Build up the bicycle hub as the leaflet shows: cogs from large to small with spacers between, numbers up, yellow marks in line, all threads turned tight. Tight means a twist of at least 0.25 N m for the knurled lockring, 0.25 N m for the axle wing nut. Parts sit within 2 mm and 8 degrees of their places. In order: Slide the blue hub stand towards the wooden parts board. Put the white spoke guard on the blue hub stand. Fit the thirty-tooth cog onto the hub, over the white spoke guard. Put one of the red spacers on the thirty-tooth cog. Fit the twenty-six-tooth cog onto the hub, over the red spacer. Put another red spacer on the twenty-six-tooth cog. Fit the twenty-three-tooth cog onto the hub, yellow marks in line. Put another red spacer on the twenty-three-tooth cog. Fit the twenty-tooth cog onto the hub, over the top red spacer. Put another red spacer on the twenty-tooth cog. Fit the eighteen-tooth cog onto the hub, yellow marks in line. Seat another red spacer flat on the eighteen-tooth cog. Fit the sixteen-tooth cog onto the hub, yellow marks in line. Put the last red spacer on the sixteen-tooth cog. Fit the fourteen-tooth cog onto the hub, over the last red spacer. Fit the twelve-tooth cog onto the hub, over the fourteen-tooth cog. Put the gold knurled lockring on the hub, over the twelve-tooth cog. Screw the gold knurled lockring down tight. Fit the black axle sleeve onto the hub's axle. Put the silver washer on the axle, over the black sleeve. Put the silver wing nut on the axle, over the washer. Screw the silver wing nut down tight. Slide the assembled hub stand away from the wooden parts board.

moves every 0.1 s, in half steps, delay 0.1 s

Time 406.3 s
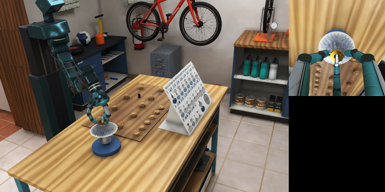C527 R437671530500600500431500572048t500468653i528516653m472516652e398649592

R497498499500410500500
R500500500500408500500
R502500499501408497500
R500500500501414497500
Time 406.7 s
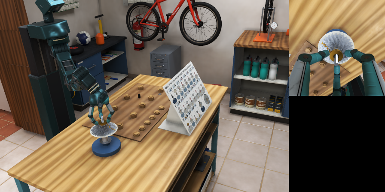C527 R437671531499600500402499518048t500468653i528516653m472516652e394642588

R500506500499448498500
R500512500500482500500
hold
R500502500500500500500
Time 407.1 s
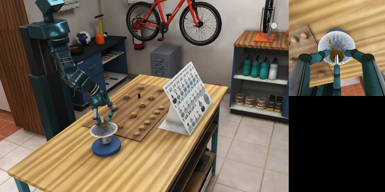C527 R437672531500600500402500478048t500468653i528516653m472516652e393632585

hold
hold
Rt500504500i497499500m502499500
Rt500506500i493496500m507496500
Rt500506500i491495500m509495500
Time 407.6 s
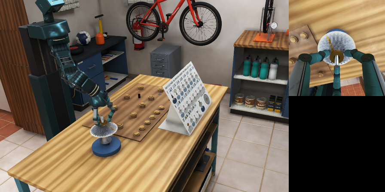C527 R437673531500600500403500477047t500468653i528516653m472516652e393632585

Rt500506500i495497500m504498500
Rt500501500i499500500m504498500
Rt500510496i488493494m511494495
Rt500518492i478487488m521488489
Rt500516493i480488490m518490490
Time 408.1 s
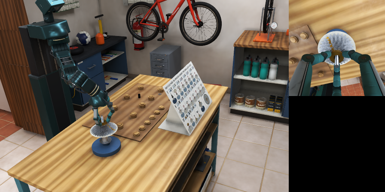C527 R437673531500600500403500477034t500474653i522513652m479512652e393632585

R500502500t500514494i483490492m516491492
R500510500500502500500t500507497i491495496m509495496
R503514501500508500500t500505498i490494495m510494495
R503516501503526501500t500506498i489493495m511494495
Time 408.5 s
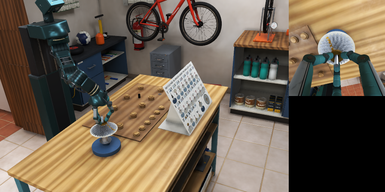C527 R437672530500600499402500478024t500480650i518510651m482510651e393632585

R503516501503542501500t500507497i488493494m512493494
R502516499500552500500i487492493m513493493
R502516499500554500500t500509496i486492493m514492493
R502516499503552501500i485491492m515491492
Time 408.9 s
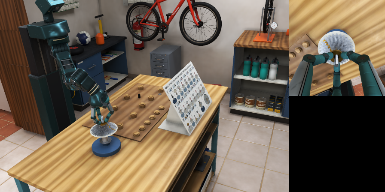C527 R437672531500600499400501509025t500480650i518510651m482510650e393640587

R502516499503554501500t500510495i484491491m516491492
R502516499501554502500
R502516499501554502500
R502514499502554499500
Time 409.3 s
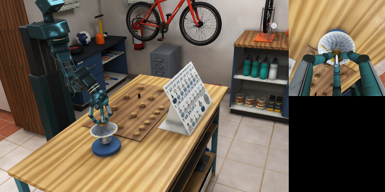C527 R437672531500600499411500546025t500480650i518510651m482510651e395647590

R502514499502552499500t500511495i483490491m517490491
R502514499501538502500
R502514499501522502500
hold
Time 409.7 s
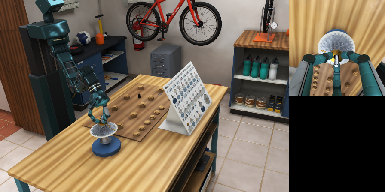C527 R437672531500600500429500571025t500480650i518510651m482510651e397650592

hold
R501512497
R501508497500498500500t500506497i489494494m511494494
R501502497500496500500t500496500i500500499m499500499
R501494497t500489502i509505502m491505502
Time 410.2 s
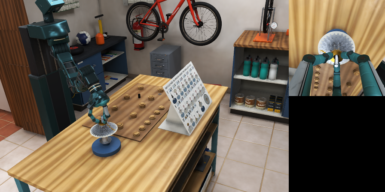C527 R437672531500600500430500572025t500480650i518510651m482510651e397650592

R501492497500498500500t500487503i511506502m489506502
hold
Rt500496501i504502501m496502501
hold
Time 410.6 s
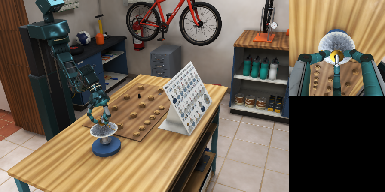C527 R437671530500600500429500570046t500468653i527516652m473516652e397649592

R500500500500494500500
R500500500500464500500
R500500500500430500500t500501500
R500500500500414500500
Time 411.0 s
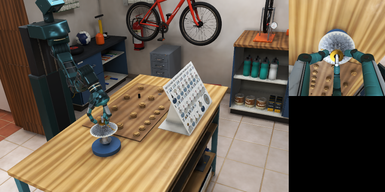C527 R437671531500600500422500562049t500467653i528516653m472516653e397648591

R500500500502412499500
R500500500502410499500
R500500500499416498500
R500506500499448498500
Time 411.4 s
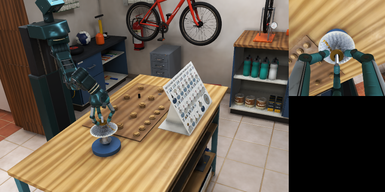C527 R437671531499600500400499501048t500468653i528516653m472516653e394638586

R500510500
R500510500
R500504500500500500500
hold
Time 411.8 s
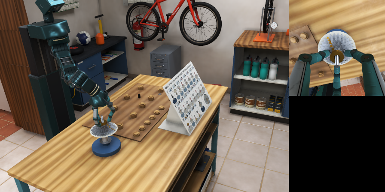C527 R437673531500600500402500478048t500468653i528516653m472516653e393633585

hold
R500500500t500506500i495497500m505497500
hold
Rt500506500i495497500m505497500
Ri495497500m505497500
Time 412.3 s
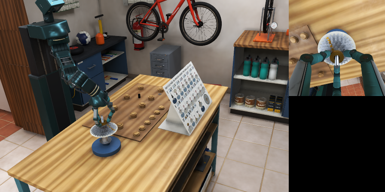C527 R437673531500600500402500478040t500472653i525514653m475514653e393632585

Rt500502499i498499499m501499499
Rt500511496i488493494m512493495
Rt500519492i478487488m521488489
R500500500t500522490i474485485m525485486
R500502500500502500500m524486486
R500508500500504500500t500518492i479488489m521488489
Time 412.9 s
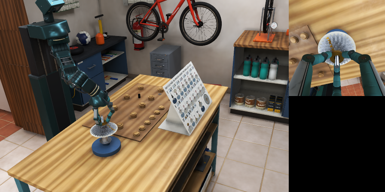C527 R437673531500600500402500478031t500476652i521512652m479512652e393632585

R500514500503516501500t500512494
R500514500503534501500t500510495i483490491m517490491
R500514500500548500500t500509496i484491492m515491492
R500514500500554500500i485492492
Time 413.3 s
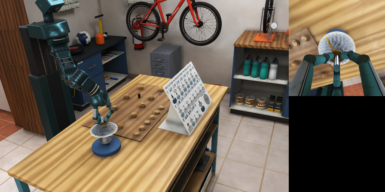C527 R437672530500600500401500489024t500481650i518510651m482511651e393635585

R500514500503556501500t500508496i486492493m514492493
R500514500503556501500m513492493
R500514500500556500500t500507496i487493493
R500514500500556500500t500507497
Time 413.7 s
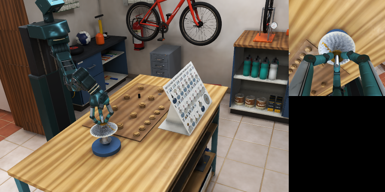C527 R437672530500600500404500528024t500481650i518510651m482511651e394644588

R500514500500556500500
R500514500503556501500t500508497i486492493m514492493
R500514500503546501500
R500514500501532502500
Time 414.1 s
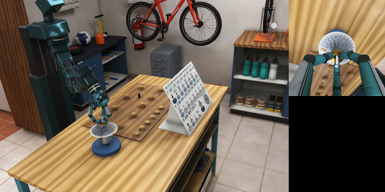C527 R437672530500600500422501562024t500481650i518510651m481511651e396649591

R500514500500518500500
hold
hold
R500512500503502501500t500507496i487492493m513492493
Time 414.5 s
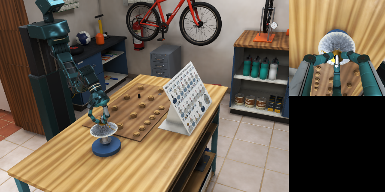C527 R437672530501600499431501572024t500481650i518511651m481511651e397650592

R500508500503500501500t500503498i492495496m508495496
R500500500503498501500t500494501i502501500m499501500
R500494500501498502500t500487502i509505501m492505501
Rt500486503i510506502m490506502
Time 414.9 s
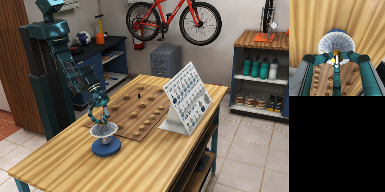C527 R437672530500600500429500571026t500479650i519511651m481511651e397649592

R501496502
Rm496502501
Rt500499500
R499496498t500504500i497498500m503498500
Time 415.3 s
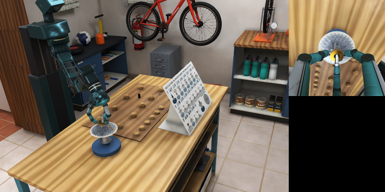C527 R437671531500600500429500571049t500467653i528516653m472516653e398649592

R500476500t500506500i495497500m505497500
R504456503500498500500t500506500
R517446516500492500500t500506500i495497500m505497500
R535452534500486500500t500503499i496498499m504498499
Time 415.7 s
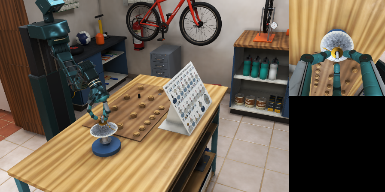C527 R438665531500600500429500570038t500473653i524514653m476514653e398646591

R556478555500476500500t500509496i489493495m512493495
R571506572500468500500t500502499i498499499m503498499
R573524580500466500500t500506498i493496497m507496497
R570526584502466499500t500497502i504502502m496502502
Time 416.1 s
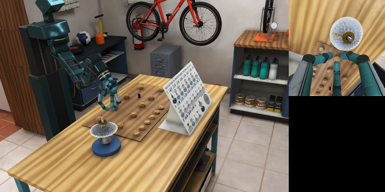C527 R448661542500600500418500558022t500480650i516509650m484509650e405645595

R564526587502466499500i503502502m496502502
R559524589500466500500
R556524593500466500500
R553524594502466499500
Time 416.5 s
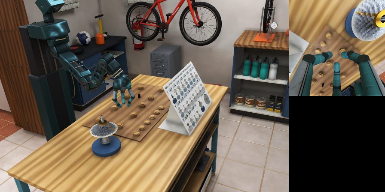C527 R464667563500600499405500532029t500477652i519511652m480511652e412652604

R549526596502466499500
R544526599500466500500
R540524601501464502500
R536524601503464501500
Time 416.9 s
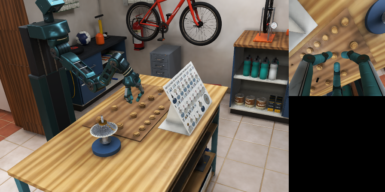C527 R474673584500600499400500506029t500477652i520511652m480511652e417659614

R530526603502464499500
R526526603502464499500
R520526606500464500500
R517526608500464500500
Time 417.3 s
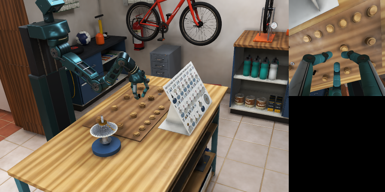C527 R480678606500600500402500479029t500477652i520511652m480511652e421665625

R510526607503462501500
R507526606503462501500
R502526604502462499500
R495526605500464500500
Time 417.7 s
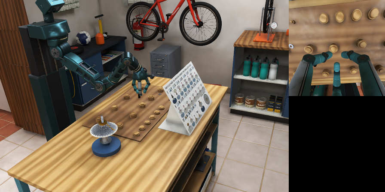C527 R482684630500600500412500452029t500477652i520511652m480511652e422671637

R490526603500464500500
R486528603503462501500
R481528598503462501500
R478528593500464500500
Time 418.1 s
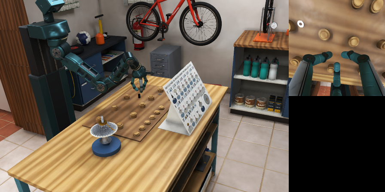C527 R480690652500600500429500430029t500477652i520511652m480511652e420677648

R480536570500474500500
R488542544501484502500
R495528518503492501500
hold
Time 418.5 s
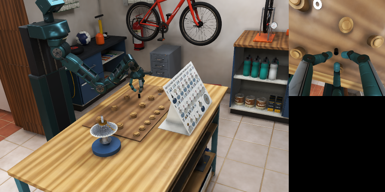C527 R476698665500600499442499419029t500477652i520511652m480511652e416682656

R499500498
hold
hold
hold
hold
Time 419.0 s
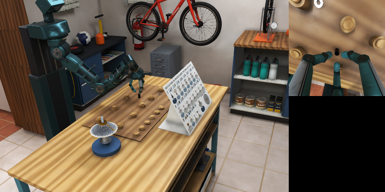C527 R476698665500600500442500418029t500477652i520511652m480511652e416683656

hold
R500500500
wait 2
R502518499500502500500
R502534499500504500500
R500536500
R500528500
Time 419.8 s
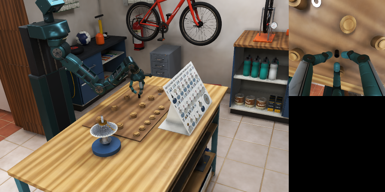C527 R477702665500600500441500419029t500477652i520511652m480511652e414684656

R500516500
hold
hold
R500500500t500502500i498499500m502499500
R500500500500498500500t500504500i496498500m504498500
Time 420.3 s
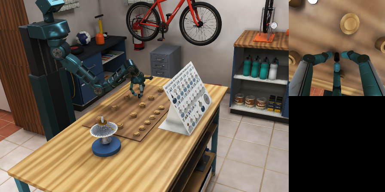C527 R477706665500600500441500419029t500477652i520511652m480511652e412686656

Rt500504500
R500500500500498500500t500504500i496498500m504498500
Rt500504500i496498500m504498500
Rt500504500i496498500m504498500
